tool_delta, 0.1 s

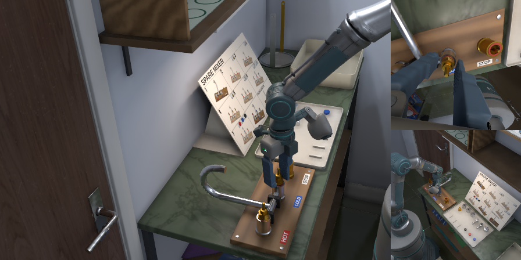R 185 833 1010, 6 100 4, 81 -7 58, 38. Base. Camera 924, -4 55 84, 100 8 0

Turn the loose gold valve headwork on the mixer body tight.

R504496500500501479500 B500500500
